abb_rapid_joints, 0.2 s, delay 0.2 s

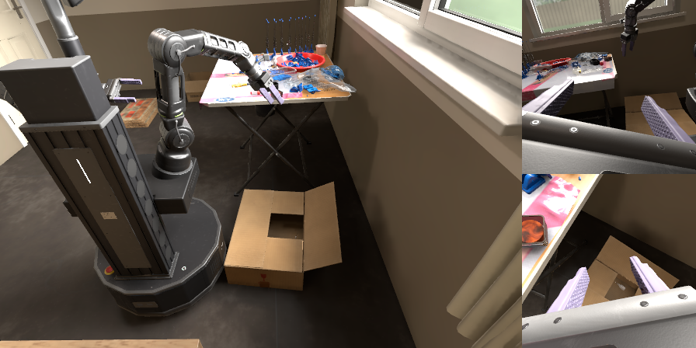R joints 61 -17 23 116 139 -48 32, 327 -580 765, 8 -53 -84, -77 -57 29, 68. L joints 67 35 59 108 37 72 41, 463 104 792, -1 -100 -7, -93 3 -38, 110. Torso joints 227. Camera -875 -563 1296, 78 5 -62, 1 -100 -6
T_ROB_R: MoveAbsJ [60.7,-17.0,22.8,115.9,138.5,-48.0,31.6], vmax, fine, tool0;
T_ROB_R: g_MoveTo 67.5;
T_ROB_L: MoveAbsJ [66.9,34.7,59.4,107.7,37.4,71.7,40.6], vmax, fine, tool0;
T_ROB_L: g_MoveTo 110.0;
Set_torso [227.3];

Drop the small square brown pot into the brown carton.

T_ROB_R: MoveAbsJ [55.3,-10.1,25.8,98.0,145.9,-60.3,31.0], vmax, fine, tool0;
